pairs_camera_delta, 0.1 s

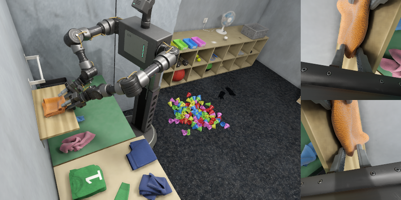R -603 -24 1295, -77 63 -14, -28 -52 -81, 28. L -554 43 1237, -90 44 3, 28 51 81, 28. Base. Camera 2058, 15 -71 -69

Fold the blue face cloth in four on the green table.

R: position x=+9 y=-2 z=+3 | L: position x=+9 y=-4 z=+3 | base forward=+0 left=+0 turn_left=+0.0
